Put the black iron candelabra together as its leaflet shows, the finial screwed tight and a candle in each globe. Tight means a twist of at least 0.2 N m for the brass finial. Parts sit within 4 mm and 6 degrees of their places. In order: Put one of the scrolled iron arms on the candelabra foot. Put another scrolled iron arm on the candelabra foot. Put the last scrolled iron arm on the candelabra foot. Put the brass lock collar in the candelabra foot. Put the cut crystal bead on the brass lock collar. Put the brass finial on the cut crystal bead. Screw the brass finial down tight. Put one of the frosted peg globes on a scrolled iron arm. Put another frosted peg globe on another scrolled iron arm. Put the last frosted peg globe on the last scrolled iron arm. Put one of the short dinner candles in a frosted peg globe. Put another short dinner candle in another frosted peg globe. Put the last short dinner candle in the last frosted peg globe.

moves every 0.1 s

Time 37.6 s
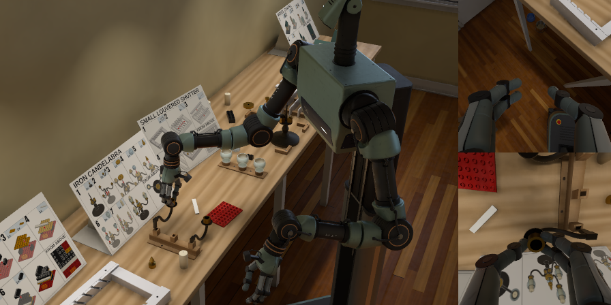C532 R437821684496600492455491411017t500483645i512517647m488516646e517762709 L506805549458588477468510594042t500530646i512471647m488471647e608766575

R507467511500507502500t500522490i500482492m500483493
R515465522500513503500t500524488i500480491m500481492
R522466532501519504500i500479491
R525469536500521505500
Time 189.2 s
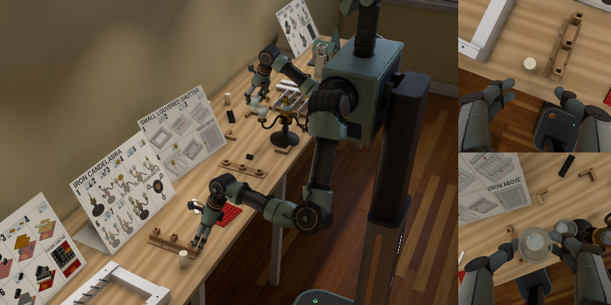C532 R517782807477595518574505567045t500468645i512531647m488530647e595759763 L466820627466594502516504599063t500541645i512461647m488461646e552760580

R543489532503509500500
R543488532503509500500
R544489532503509501500
R543489532503509501500
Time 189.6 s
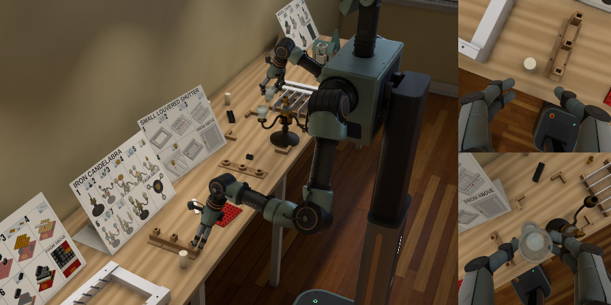C532 R537777822479594526583503556045t500468645i512531647m488530647e614754776 L466820627466594502516504599063t500541645i512461647m488461646e552760580

R543489532503510501500
R543488532503510501500
R543489532503509501500
R539490528502508501500
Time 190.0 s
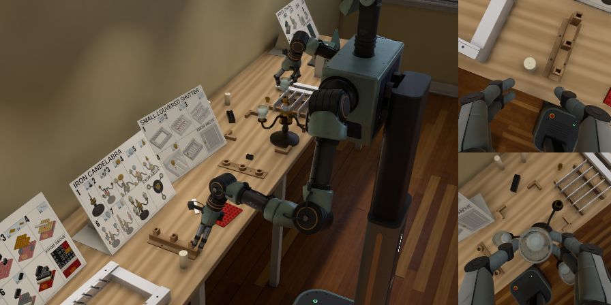C532 R554773835482593533589502545045t500468645i512531647m488530647e636738789 L466820627466594502516504599063t500541645i512461647m488461646e552760580

R532491523502506501500
R523492516502505501500
R515494510501503501500
R509496505
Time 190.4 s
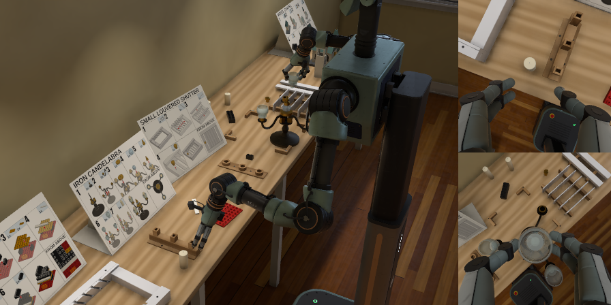C532 R562771841483592535592502539045t500468645i512531647m488530647e648719796 L467820627466594502516504599063t500541645i512461647m488461646e552760580

R504498502
hold
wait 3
R501498498
R501498497
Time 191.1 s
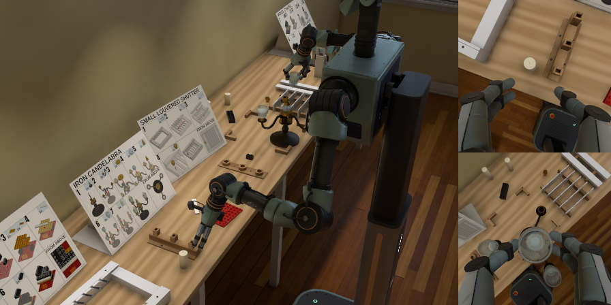C532 R563771842483592535592502539045t500468645i512531647m488530647e649717796 L466820627466594502516504599063t500541645i512461647m488461646e552760580

R501498497
hold
hold
hold
R499508512500503500500
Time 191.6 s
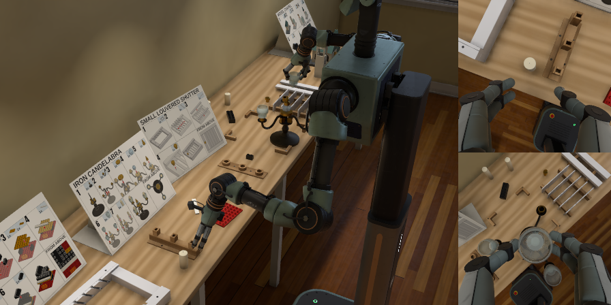C532 R563771842483592535592502539045t500468645i512531647m488530647e649716797 L466820627466594502516504599063t500541645i512461647m488461646e552760580

R496519526500505499500
R493530536499507498500
R491534541499508498500
R491535542499508498500
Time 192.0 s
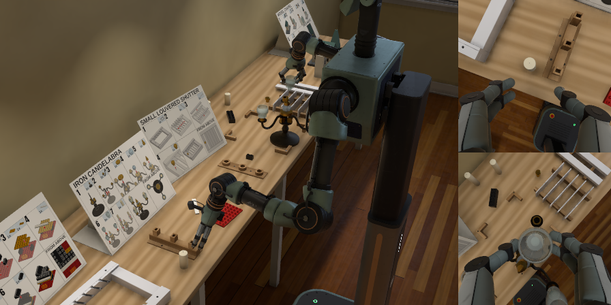C532 R560783857488593535596501529045t500468645i512531647m488530647e633737791 L466820627466594502516504599063t500541645i512461647m488461646e552760581

R492533539500507498500
R494528531500506498500
R496521520501504499500
R499514510
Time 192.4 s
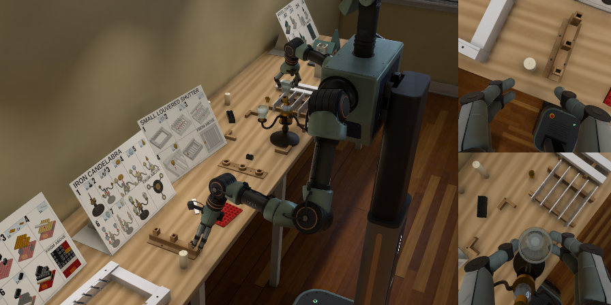C532 R557795869493594534597499523045t500468645i512531647m488530647e616741789 L466820627466594502516504599063t500541645i512461647m488461646e552760580

R501509503
R502504500
R501500499
hold
hold
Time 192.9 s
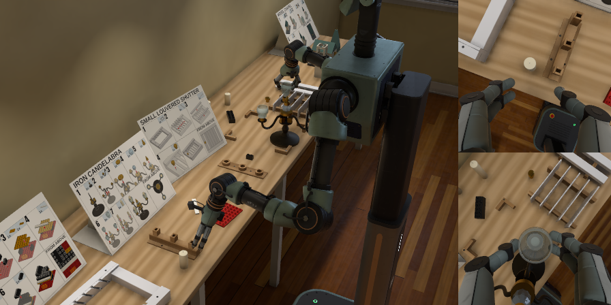C532 R558797869493593535597499522045t500468645i512531647m488530647e614742789 L466820627466594502516504599063t500541645i512461647m488461646e552760580

hold
R500500499
R500502499
R500504499
R500505499
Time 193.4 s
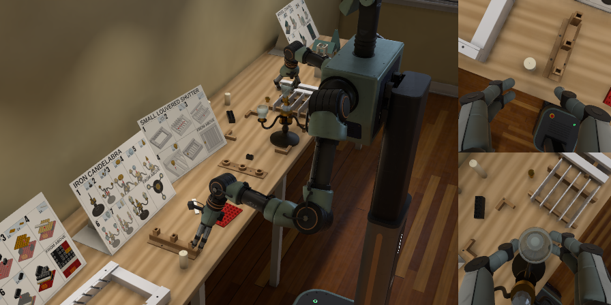C532 R557798869493593535597499522045t500468645i512531647m488530647e614742788 L466820627466594502516504599063t500541645i512461647m488461646e552760580

R500506499
R501506499500500500500
R501506499
R501505499
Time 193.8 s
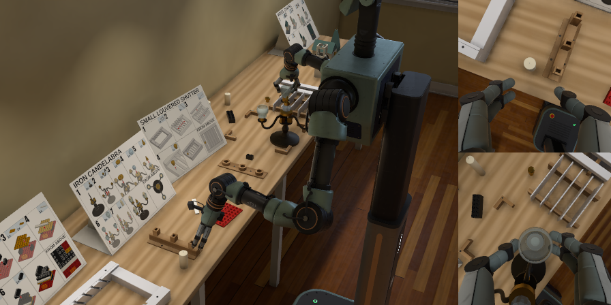C532 R557801869493593535597499522045t500468645i512531647m488530647e613743788 L466820627466594502516504599063t500541645i512461647m488461646e552760580

hold
hold
R501499499
hold
Rt500509498i500492498m500493498
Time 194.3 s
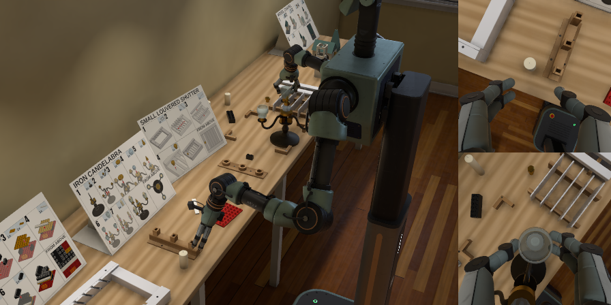C532 R557802869493593535597499522045t500468645i512531647m488530647e612743788 L466820627466594502516504599063t500541645i512461647m488461646e552760580

Rt500503500i500497500m500497500
Rt500499500i500501500m500501500
Rt500498500i500502500m500502500
Rt500497500i500503500m500504500
Rt500496500i500504500m500504500
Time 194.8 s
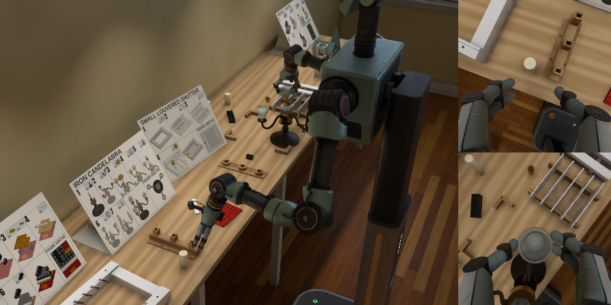C532 R557802869493593535597499522051t500465646i512534647m488533647e612743788 L466820627466594502516504599063t500541645i512461647m488461646e552760580

Rt500493500i500507500m500507500
Rt500495500i500505500m500506500
hold
hold
R501497499
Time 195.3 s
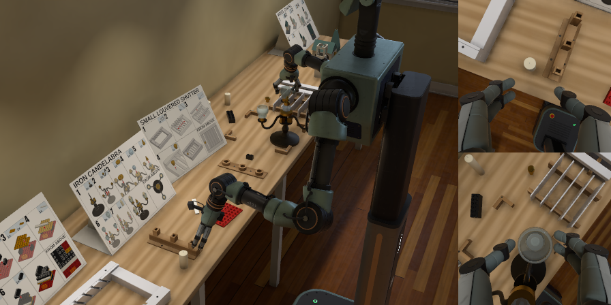C532 R557802869493593535597499522062t500460646i512539647m488539647e612743788 L466820627466594502516504599063t500541645i512461647m488461646e552760580

R501488499
R501476499
R500464496499499500500
R498458491498497500500
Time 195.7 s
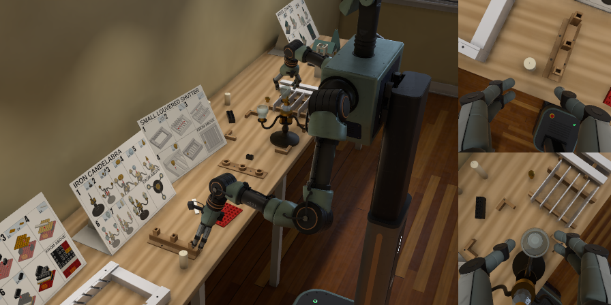C532 R557794869493594535597499523062t500460646i512539647m488539647e615741789 L466820627466594502516504599063t500541645i512461647m488461646e552760580

R495456481496491499500
R491460470494487499500
R488471460495484499500
R486483453497483499500
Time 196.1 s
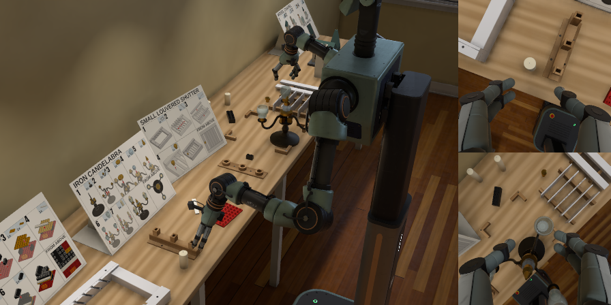C532 R554780860489595529594500535062t500460646i512539647m488539647e619739791 L466820627466594502516504599063t500541645i512461647m488461646e552760580

R485495449499484500500
R484502448501485501500
R484506447502485501500
R484505448502485500500
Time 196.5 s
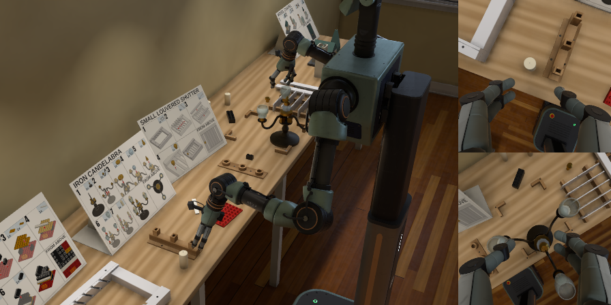C532 R548778840484595526583499555062t500460646i512539647m488539647e625744787 L466820627466594502516504599063t500541645i512461647m488461646e552760580

R484505448502485500500
R484505449502485501500
R485505450503485501500
R486504451503486501500
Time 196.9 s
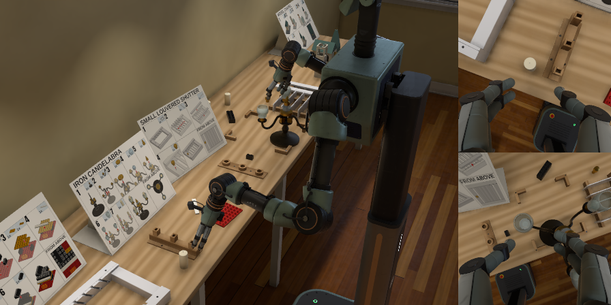C532 R540781817477594526568497573062t500460646i512539647m488539647e623754777 L466820627466594502516504599063t500541645i512461647m488461646e552760580

R488504458503488501500
R491502470502491500500
R494502480501494500500
R497501488500497500500
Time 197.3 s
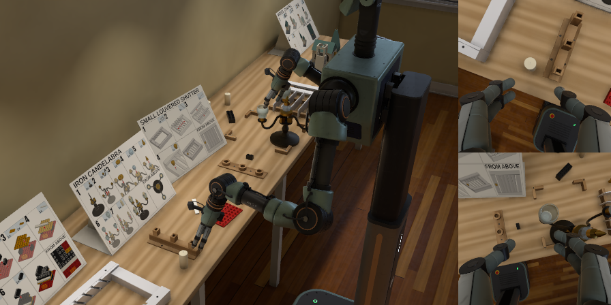C532 R535782804473593525558495582062t500460646i512539647m488539647e619762766 L466820626466594502516504599063t500541645i512461647m488461646e552760580

R499500494500499500500
hold
hold
hold
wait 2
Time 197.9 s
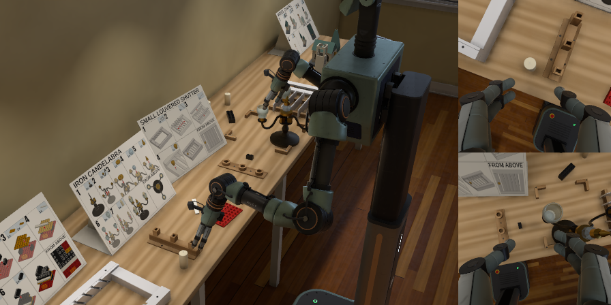C532 R535782802473593525556494582062t500460646i512539647m488539647e618763764 L466820627466594502516504599063t500541645i512461647m488461646e552760580

R501500501
hold
hold
hold
L487505499501494499500t500495500i500505500m500505500
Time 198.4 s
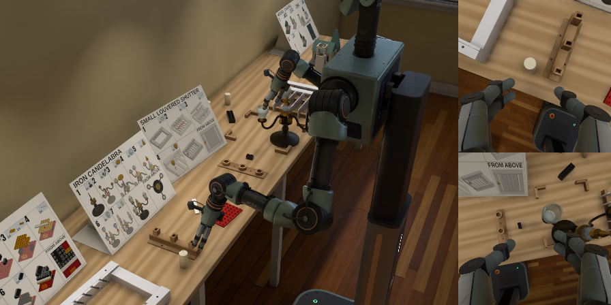C532 R535782802473593525556494582062t500460646i512539647m488539647e619762764 L466820627466594502516504599063t500541645i512461647m488461646e552760580

L474510498502489498500
L468512498502487498500t500495500i500505500m500505500
L473510498502488498500t500495500i500505500m500505500
L482507498501491499500t500495500i500505500m500505500
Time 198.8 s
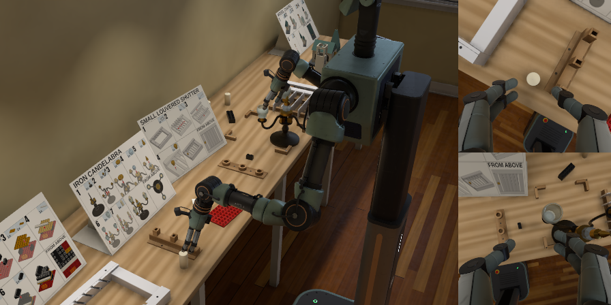C532 R534783802473593525556494582062t500460646i512539647m488539647e618762764 L455825626469595499500501600052t500535645i512466647m488466646e544763589

L490503498501495500500t500498500i500502500m500501500
L497501499t500494499i500505499m500505499
L500499499t500498500i500502500m500502500
Lt500494499i500505499m500505499
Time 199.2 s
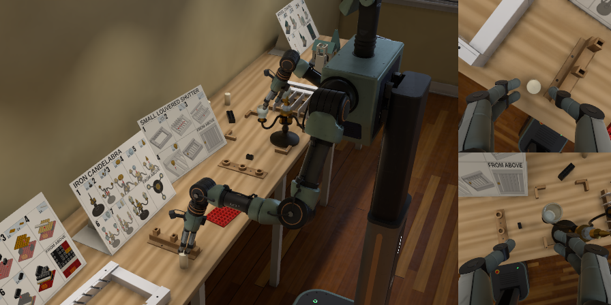C532 R535782802472593525556494582062t500460646i512539647m488539647e619762764 L452826625469595499495500600043t500530645i512470646m488470646e541763591

Lt500501500i500500501m500500501
Li500499500
hold
L501499499
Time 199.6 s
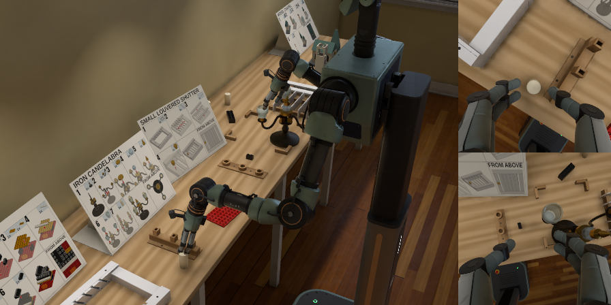C532 R535782802473593525556494582062t500460646i512539647m488539647e619762764 L452826625469595499496500600044t500531645i512470646m488470647e541763591

hold
L500499499
hold
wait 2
L501508500500499500500
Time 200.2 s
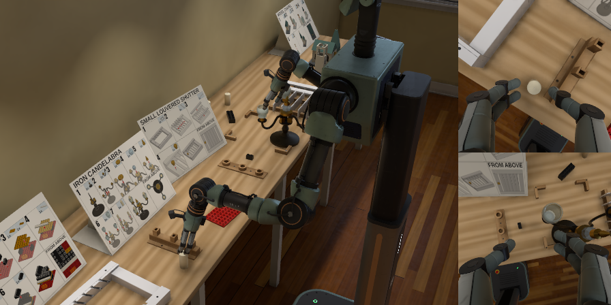C532 R535782802473593525556494582062t500460646i512539647m488539647e619762764 L452826625469595499496500600044t500531645i512470646m488470647e541763591

L501517500
L501521501
L501519500
L501515500
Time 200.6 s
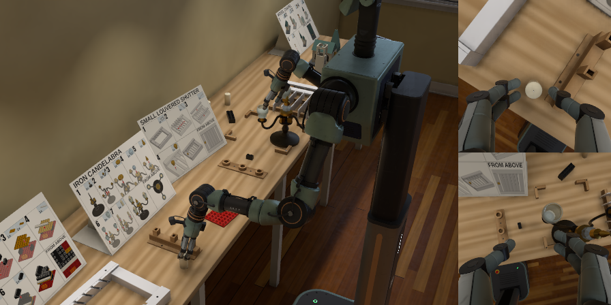C532 R535782802473593525556494582062t500460646i512539647m488539647e619762764 L452832626469595498495500600044t500531645i512470646m488470647e542764594

L501510499
L501504499
hold
hold
Lt500497500i500504500m500505499
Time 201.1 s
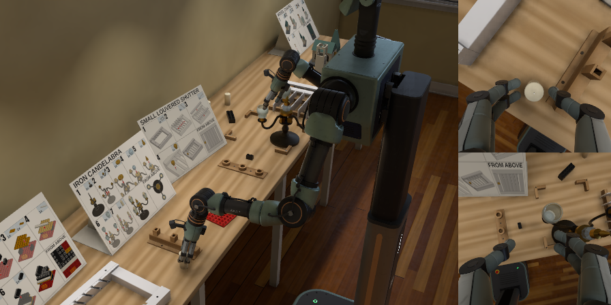C532 R535782802473593525556494582062t500460646i512539647m488539647e619762764 L452836625469595498495500600044t500531645i512470646m488470647e542765595

Lt500496500i500505500m500506499
hold
Lt500496500i500505500m500505500
Lt500496500i500505500m500504500
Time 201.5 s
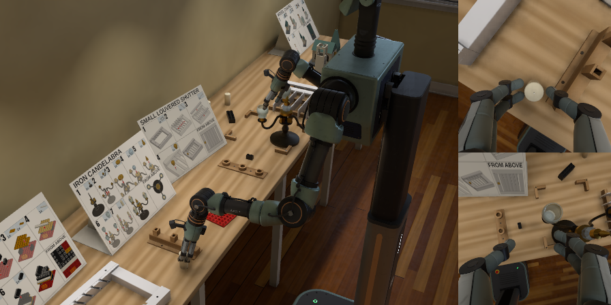C532 R535782802473593525556494582062t500460646i512539647m488539647e619762764 L452836625469595498495500600033t500526645i512476646m488476646e542765595

Lm500504500
Lt500496500i500505500m500504500
Lt500496500i500504500m500504500
Li500504500m500504500
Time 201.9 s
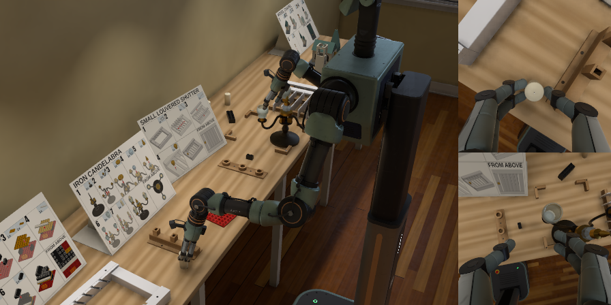C532 R535782802473593525556494582062t500460646i512539647m488539647e619762764 L452836625469595498495500600025t500522645i512480646m488480646e542765595

Lt500501500i500505500m500499500
Lt500499500i500501500m500501500
Lt500495499i500503499m500503499
Lt500491497i500504498m500506498
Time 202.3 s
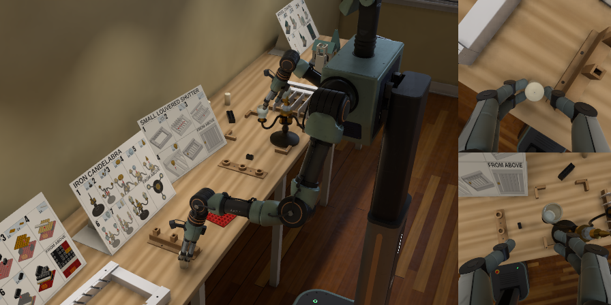C532 R535782802473593525556494582062t500460646i512539647m488539647e619762764 L452836625469595498495500600024t500522645i512481647m488480646e542765595

Lt500494498i500503498m500504499
L501498500i500504499m500505499
L501492500t500495499i500505499
L501484500
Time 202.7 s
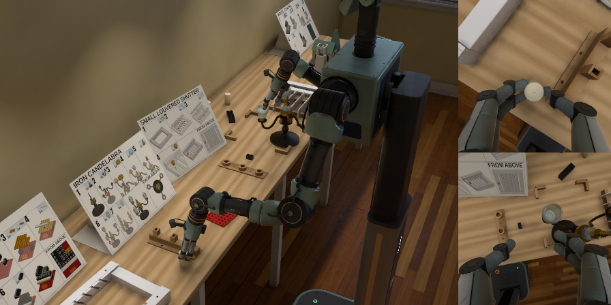C532 R535782802473593525556494582062t500460646i512539647m488539647e619762764 L452835625469595498495500600023t500521645i512481646m488481646e542765595

L501474500
L502465500t500494498
L506457502500502500500t500493498
L509452504500503501500m500505498
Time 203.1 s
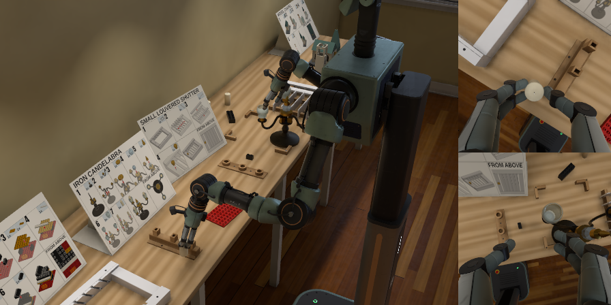C532 R534782802473593525556494582062t500460646i512539647m488539647e619762764 L453822626469595499496500600023t500521645i512482647m488481647e541762589

L513450506500504501500t500492497i500506498m500506498
L514449507500505501500
L514450508500505500500
L513450508500505500500
